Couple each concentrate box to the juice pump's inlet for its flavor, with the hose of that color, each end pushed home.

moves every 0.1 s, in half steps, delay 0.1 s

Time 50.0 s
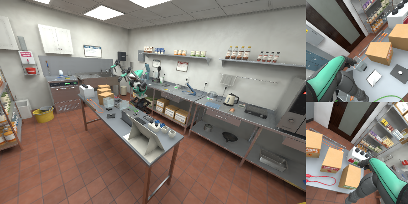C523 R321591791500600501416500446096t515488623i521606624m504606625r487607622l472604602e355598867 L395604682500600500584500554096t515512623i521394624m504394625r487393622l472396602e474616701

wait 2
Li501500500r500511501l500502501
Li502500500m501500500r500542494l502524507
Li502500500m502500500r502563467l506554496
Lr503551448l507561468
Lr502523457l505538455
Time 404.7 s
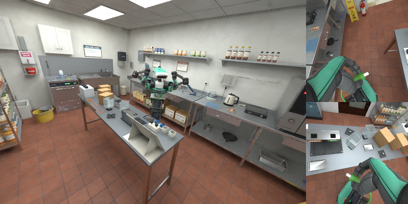C523 R485605648541591491409541491015t516530624i523560625m506560626r490543556l478542551e439579716 L584605641458591496411460523016t516471624i525441625m507440625r489457556l478458551e644585696

B478468499
B480471499
Rt501527490m499486493 B482473500
B483475500
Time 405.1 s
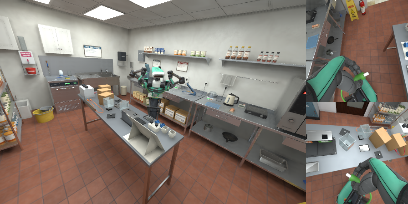C523 R472605658541591491409541491015t516530624i523560625m506560626r490543556l478542551e426579726 L572605651458591496411460523016t516471624i525441625m507440625r489457556l478458551e632585705

B484477500
B486480499
B488482499
Lt504472489 B490485499
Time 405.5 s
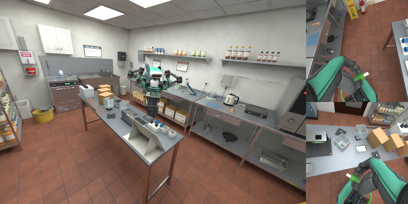C523 R463606665541591491409541491015t515530624i523560625m505560626r490543556l478542551e417579733 L563605657458591496411460523016t516471624i525441625m507440625r489457556l478458551e622585713

B491488500
B493490500
B495493500
B497495500
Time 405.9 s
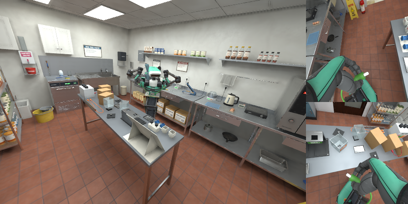C523 R459606668541591491409541491015t515530624i523560625m505560626r490543556l478542551e412579737 L559605661458591496411460523016t516471624i525441625m507440625r489457556l478458551e617585717

hold
B499498500
B498497500
B496494500
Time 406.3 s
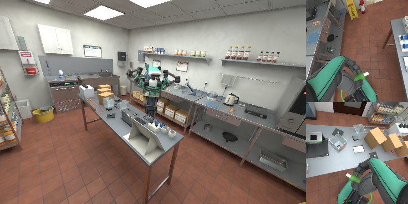C523 R458606669541591491409540491015t515530624i523560625m505560626r490543556l478542551e411579738 L558605662458591496411460523016t516471624i525441625m507440625r489457556l478458551e616585717

B494492499
B492489499
B490486499
B489483500
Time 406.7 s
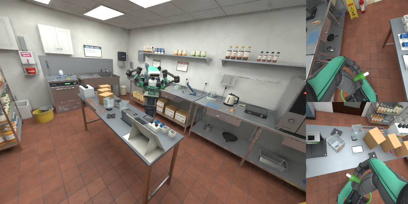C523 R454606672541591491409540491015t515530624i523560625m505560626r490543556l478542551e408579741 L554605664458591497412460523016t516471624i525441625m507440625r489457556l478458551e613585720

B488481500
B486479500
B484477499
B482474499
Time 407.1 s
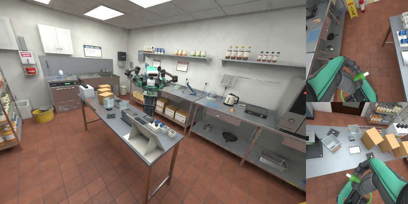C523 R447606678541591491409540491015t515530624i523560625m505560626r490543556l478542551e401579747 L546605670458591497412460523016t516471624i525441625m507440625r489457556l478458551e606585725

B481472499
B479469499
Rt500527490 B478468499
B477466499
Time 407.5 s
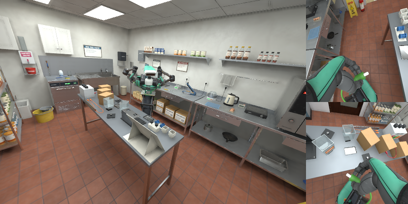C523 R435606687541591490409540492015t515530624i523560625m505560626r490543556l478542551e390579756 L535605679458591497412460524016t516471624i525441625m507440625r489457556l478458551e595585734

B476464499
B474462499
B473460499
B472459499
